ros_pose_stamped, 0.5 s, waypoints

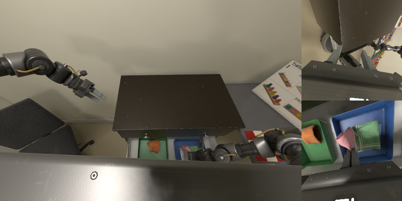R 251 -271 173, 18 12 -98, 8 -99 -10, 3. L 456 290 533, -11 -61 -79, -14 -77 62, 60. Base. Camera 120 3 1053, 54 2 -84, 4 -100 0
right_pose: {position: {x: 0.2514, y: -0.2706, z: 0.1725}, orientation: {x: -0.993, y: -0.033, z: -0.095, w: 0.055}}
right_gripper: {position: 0.0025}
left_pose: {position: {x: 0.4562, y: 0.2905, z: 0.5328}, orientation: {x: 0.941, y: -0.082, z: -0.028, w: 0.326}}
left_gripper: {position: 0.0599}
base: {forward: 0.0000, left: 0.0000, turn_left: 0.000}

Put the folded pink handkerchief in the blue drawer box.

right_pose: {position: {x: 0.2528, y: -0.3360, z: 0.1113}, orientation: {x: -0.988, y: -0.040, z: -0.094, w: 0.114}}
right_gripper: {position: 0.0000}
left_pose: {position: {x: 0.4564, y: 0.2903, z: 0.5327}, orientation: {x: 0.941, y: -0.082, z: -0.028, w: 0.326}}
base: {forward: 0.0002, left: 0.0000, turn_left: 0.000}
